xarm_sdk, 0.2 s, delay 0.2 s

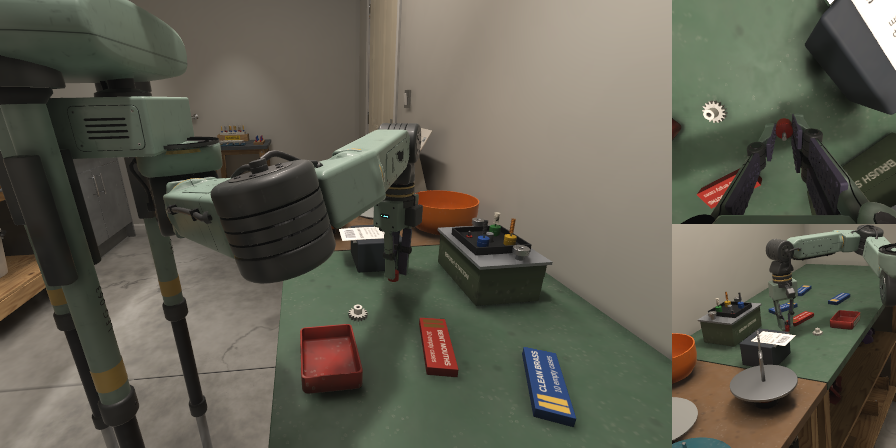R 605 -8 61, 0 0 -100, 70 72 0, 20. Base. Camera 431 -610 382, 9 93 -35, 99 -10 -2
arm.set_servo_cartesian([605.1, -8.1, 60.6, 179.9, 0.3, 135.7])
arm.set_gripper_position(139)
base.move(0.0, 0.0, 0.0)

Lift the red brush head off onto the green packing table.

arm.set_servo_cartesian([602.8, -8.9, 28.6, 180.1, 0.1, 135.7])
arm.set_gripper_position(218)
base.move(-0.1, 0.0, 0.0)
